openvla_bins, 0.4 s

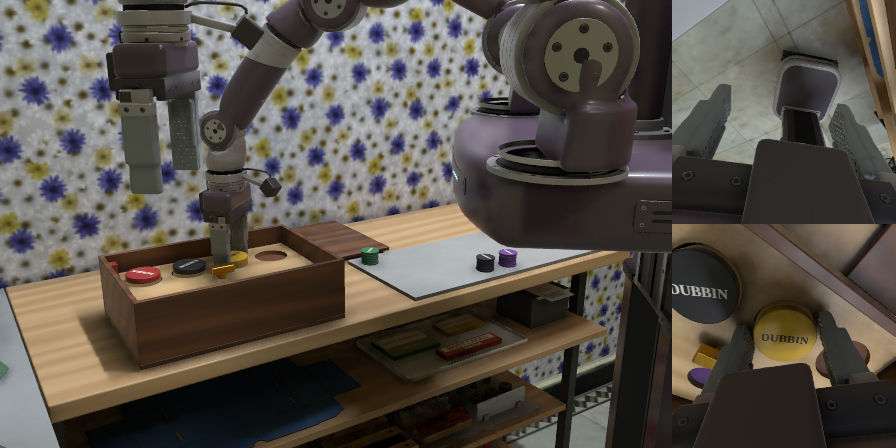R -182 55 1183, 1 96 30, 26 -29 92, 63. L -169 -55 683, 1 96 29, 14 -29 95, 94. Camera 484, -1 -96 -29

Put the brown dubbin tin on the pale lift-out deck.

148 97 128 128 137 131 170 128 128 128 128 128 128 255
